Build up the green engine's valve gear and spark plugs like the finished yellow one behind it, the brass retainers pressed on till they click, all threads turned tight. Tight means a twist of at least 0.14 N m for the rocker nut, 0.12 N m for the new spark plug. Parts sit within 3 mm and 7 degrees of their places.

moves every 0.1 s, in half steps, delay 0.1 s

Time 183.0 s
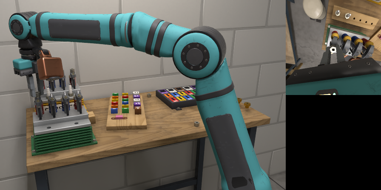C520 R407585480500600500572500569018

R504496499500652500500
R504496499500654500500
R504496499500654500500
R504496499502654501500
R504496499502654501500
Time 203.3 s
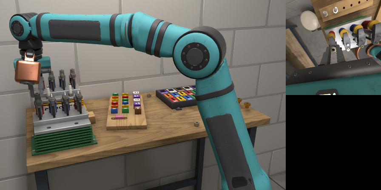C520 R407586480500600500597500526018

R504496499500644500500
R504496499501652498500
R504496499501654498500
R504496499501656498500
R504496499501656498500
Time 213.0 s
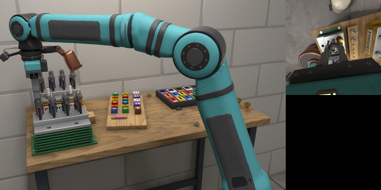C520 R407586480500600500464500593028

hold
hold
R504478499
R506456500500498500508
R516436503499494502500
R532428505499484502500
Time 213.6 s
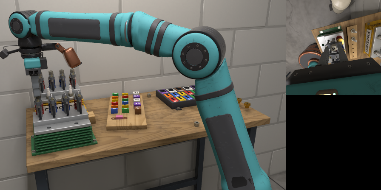C520 R407583480500600500464500593036

R565440513499468502500
R598458521500450500500
R629486528500434500500
R649506532500422500500
R659522535500418500500
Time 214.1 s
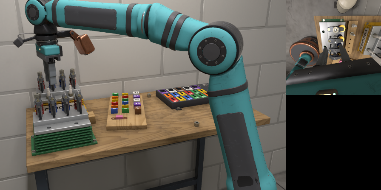C520 R422574484499600499439500579036

R662532536502416501500
R662538536502414501500
R662540536502414501500
R663540534500414500500
R663540534500416500500
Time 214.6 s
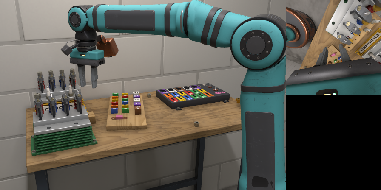C520 R453581491499600499406500534036

R663540534502416501500
R662540536502416501500
R662540536502414501500
R662542536502414499500
R663542534502414499500
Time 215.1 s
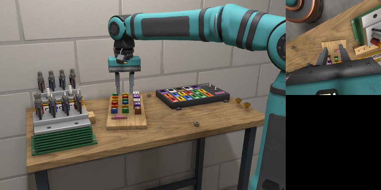C520 R484590498499600499403499477036

R663542534502414499500
R661540534500414500500
R661540534500414500500
R661540535500416500500
R661542535502416501500
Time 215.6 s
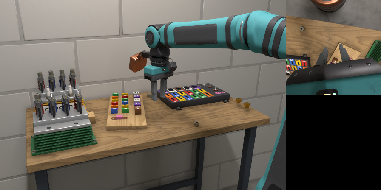C520 R519599506500600499435499424036

R659548535502416499500
R655556534501418498500
R637566530501426498500
R613574526501440498500
R578574517501458498500
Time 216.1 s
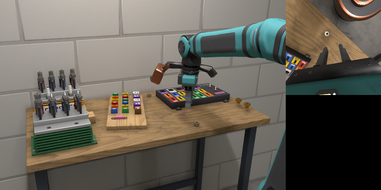C520 R545609512500600500478499402036

R546564507
R522544502500488500500
hold
hold
hold
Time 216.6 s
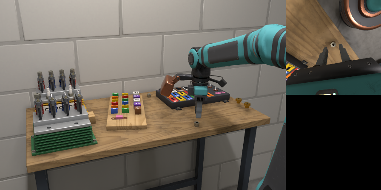C520 R553619513500600500492500400036

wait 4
R498500499
hold
hold
R499498498
hold
hold
hold
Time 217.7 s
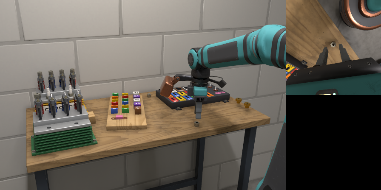C520 R552619513500600500492500400036

R501520498
R501542498
R500556500
R500554500
R501538498502500501500
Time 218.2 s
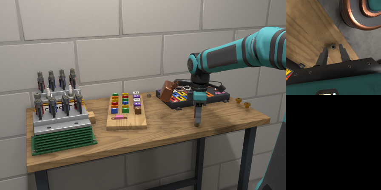C520 R552626513500600499492500400036

hold
hold
R501502498
hold
R501500498500500500464
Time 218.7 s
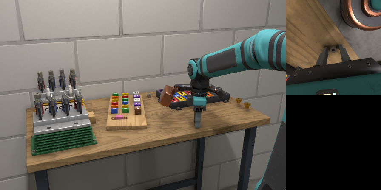C520 R552630513500600500492500400036

R501498498
hold
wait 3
R501476498
R494450498500498500500
R471418491500484500500
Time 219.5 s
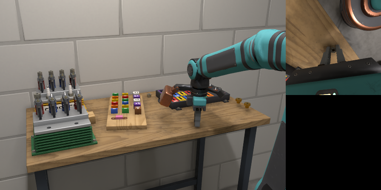C520 R552629513500600500492500400018

R439396486500468500500
R402394477500448500500
R373400470500432500500
R353416467500420500500
R342428463499414502500
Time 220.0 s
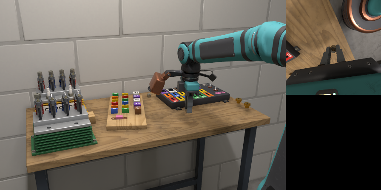C520 R540612511501600501515501401018

R334438461498410501500
R332444460498408501500
R330448460498408501500
R330450460499408502500
R329450459499408502500
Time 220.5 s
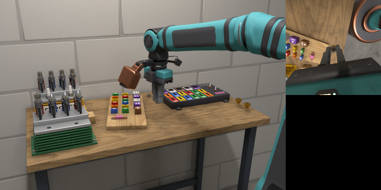C520 R509599504501600501568500427018

R329450459499406502500
R329450459498406501500
R330450462498406501500
R330450462498408501500
R330450462499408502500
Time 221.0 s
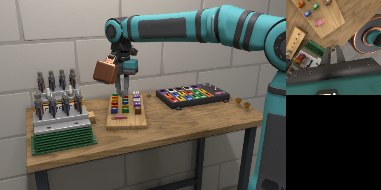C520 R476590497500600500598500480018

R330450460499408502500
R330450460499408502500
R332452460500408500500
R336456461500410500500
R351472466499418502500
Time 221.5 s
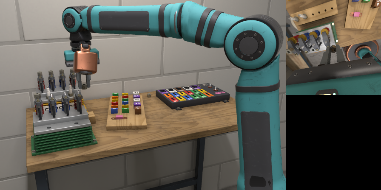C520 R443580490500600500591500541018

R373488470499430502500
R410512479499450502500
R446526486499470502500
R475526493500484500500
hold
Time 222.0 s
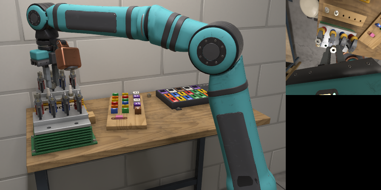C520 R418580484500600500564500577018

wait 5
R504496499
hold
hold
R504504499
R504512501499500502500
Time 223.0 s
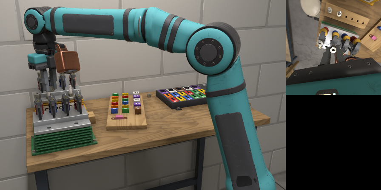C520 R418581484500600500563500578018

R504518501
R504518499
R504512499
hold
hold
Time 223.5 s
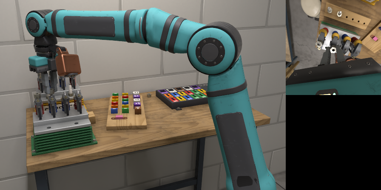C520 R418584485499600500563501578018

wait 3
R502504499
hold
hold
R502500499
hold
R504496499500500500500
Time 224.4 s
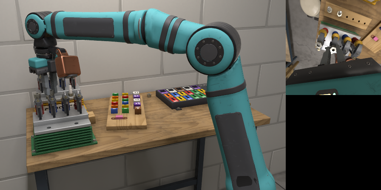C520 R418585485500600500563500578018

R504500499501500498500
R504502499499500496500
R504506499
R504508499499500496500
hold
R502508499
R502506499
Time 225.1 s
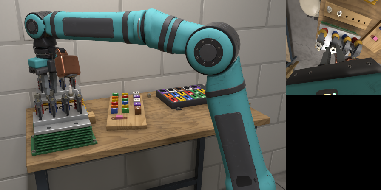C520 R418585485501600500563500578018

R502504499
R502502499
hold
R502496499500500500500
hold
hold
hold
hold
R502498499
R502500499
R502502499
R502506499
R502496499
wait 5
R502496499501546502500
R502496499501592502500
R502496499501630502500
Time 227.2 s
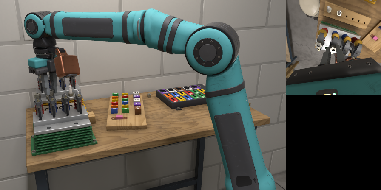C520 R418585485501600500566500575018

R502496499502644501500
R502496499504650501500
R502496499502652501500
R502496499502654501500
R503496497502654501500
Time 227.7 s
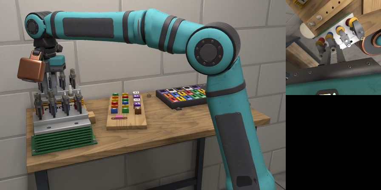C520 R418585485500600500600500492018

R502496499502654501500
R502496499502654499500
R502496499502652499500
R502496499502652499500
R503496497502652499500
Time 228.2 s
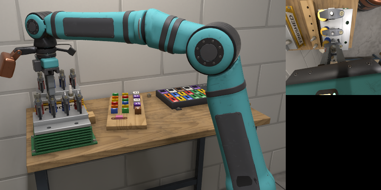C520 R418585485500600500535500406018

R503496497500654500500
R503496497500654500500
R502496499501654498500
R502496499501654498500
R502496499501654498500
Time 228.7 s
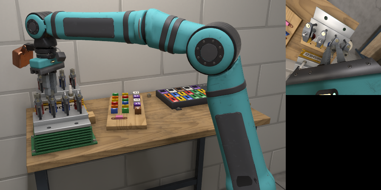C520 R418585485500600500446500416018

R502496499501654498500
R503496497501654498500
R503496497501652498500
R503496497501652498500
R503496497501652498500
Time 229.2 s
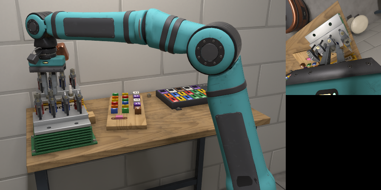C520 R418585485499600500401499514018

R502496499499654498500
R502496499499654498500
R504496499498654499500
R502496499498654499500
R503496497498646499500
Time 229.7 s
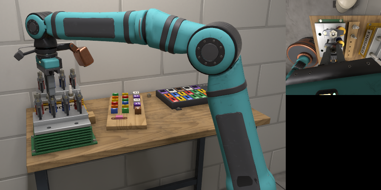C520 R418585485499600500452499588018

R503496497498608499500
R503496497498562499510
hold
R504498499498502499500
R504498501500456500500
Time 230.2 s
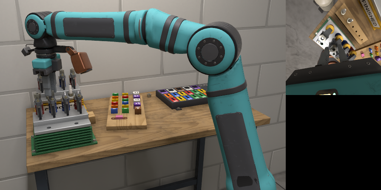C520 R418585484500600500517500598028

R504498501500410500500
R502498499500374500500
R502498499500356500500
R502498499499348502500
R502496499499346502500
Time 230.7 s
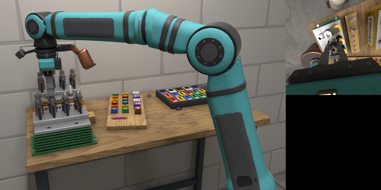C520 R418585484500600500463500593028

R502496499499346502500
R502496499500346500500
R502496499500346500500
R502496499499346502500
R504496501499346502500
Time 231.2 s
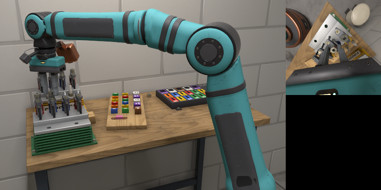C520 R418585484501600499401501516028

R504496501499346502500
R504498501499346502500
R502498499499346502500
R502498499499346502500
R502496499499346502500
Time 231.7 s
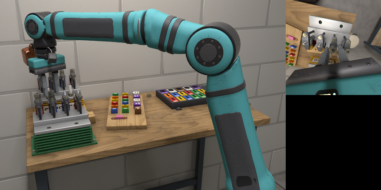C520 R418585484501600500436500423028

R502496499499346502500
R502496499499346502500
R504496499500346500500
R504498501498346499500
R504498501498346499500
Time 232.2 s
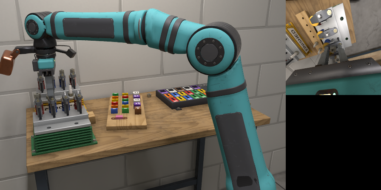C520 R418585484500600501544501410028

R502498501498346499500
R502496499500346500500
R502496499500346500500
R502496499500350500500
R502498499498384499500
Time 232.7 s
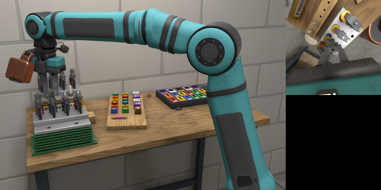C520 R418585484500600501600500492028

R502498499498428499500
hold
hold
hold
hold
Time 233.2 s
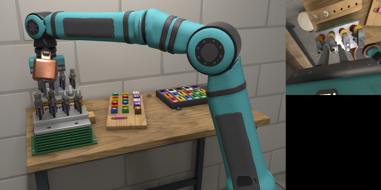C520 R418585484500600500594500533028

R502496501500500500472
hold
hold
hold
R502496499500504500500
R502496499502538501500
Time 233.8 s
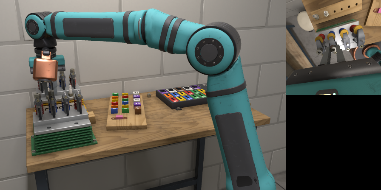C520 R418585484500600500594500533018

R502496499502582501500
R502496499502622501500
R504498499500642500500
R504498499500650500500
R504498499500652500500
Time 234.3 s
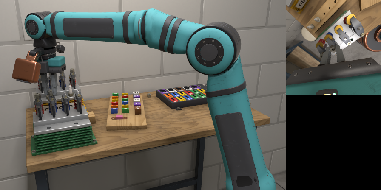C520 R418585484500600500598500481018

R504498499502654501500
R504496499502654499500
R504496499501654498500
R504496499501654498500
R504496499501654498500
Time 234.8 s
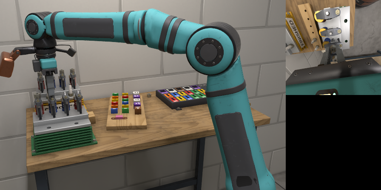C520 R417585485500600500534500406018

R505496497501654498500
R505496497501654498500
R505496497501654498500
R505496497501654498500
R505496497501654498500
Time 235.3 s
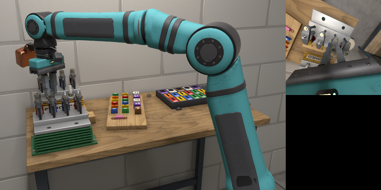C520 R417585485500600500436500423018

R505498497501654498500
R505498497501654498500
R503498497501654498500
R503498497499654498500
R503498497499654498500
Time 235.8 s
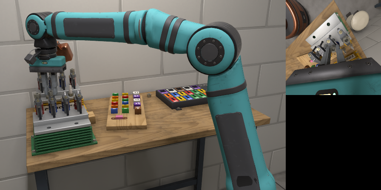C520 R418585485499600500401499516018

R503498497498654499500
R503498497498654499500
R503498497498654499500
R503496497498654499500
R503496497498624499500
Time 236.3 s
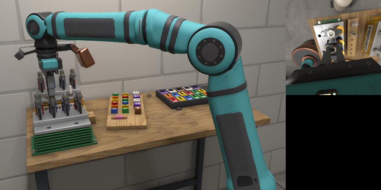C520 R418585485499600500464500593018

R502496499498580499510
hold
R502498499
R502498499500476500500
R502498499500428500500
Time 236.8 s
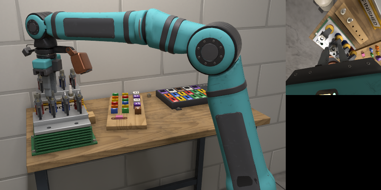C520 R418585484500600500518500598028

R502496499500384500500
R502496499500360500500
R502496499500350500500
R502496499499348502500
R502498499499346502500
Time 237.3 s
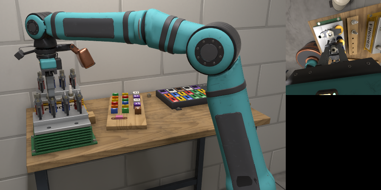C520 R418585484500600500452500588028

R502498499499346502500
R504498499499346502500
R504496499501346502500
R504496501501346502500
R502496499499346502500
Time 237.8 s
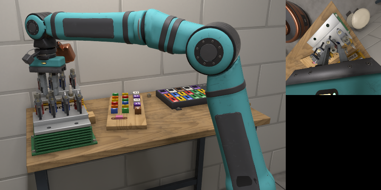C520 R418585484500600499400500503028

R502496499500346500500
R502498499500346500500
R502496501499346502500
R504496501499346502500
R504496501499346502500
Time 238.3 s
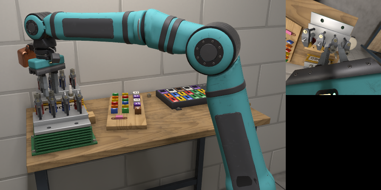C520 R418585484501600500447501415028

R502498499499346502500
R502498499498346499500
R502498499498346499500
R502498501498346499500
R502496499498346501500
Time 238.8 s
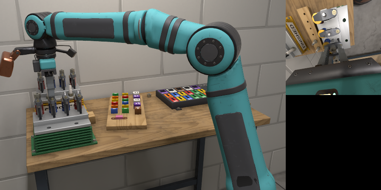C520 R418585484501600500555500416028

R502496499499346502500
R502496499500346500500
R502496499500346500500
R502498501500368500500
R504498501498410499500
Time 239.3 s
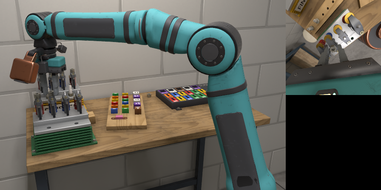C520 R418585484500600501600500494028

hold
hold
R502496499
hold
hold
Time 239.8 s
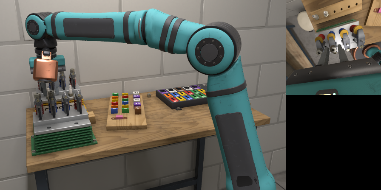C520 R418585485500600500594500533028

R502498499502500501472
hold
hold
hold
R502498499500522500500
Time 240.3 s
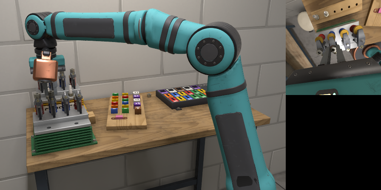C520 R418585484500600500594500533018

R502498499500564500500
R502498499500608500500
R502498499500636500500
R504498499500648500500
R504498499500652500500
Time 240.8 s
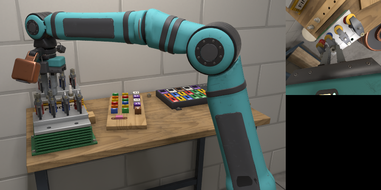C520 R418585484500600500598500479018

R504498499501652498500
R504498499501654498500
R504498499501654498500
R504498499501654498500
R505498497501654498500
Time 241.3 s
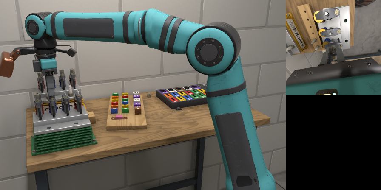C520 R418585485500600500532500405018

R505498497501654498500
R505498497501654498500
R505498497501654498500
R505498497501654498500
R505498497501654498500
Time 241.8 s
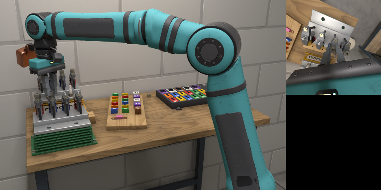C520 R418585485500600500435500424018

R505498497501654498500
R505498497499654498500
R503498497499654498500
R503498497499654498500
R503498497499654498500
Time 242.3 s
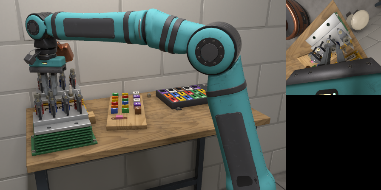C520 R418586485499600500402499518018

R503498497498654499500
R503498497498654499500
R503498497498654499500
R503498497498654499500
R503498497500640500500
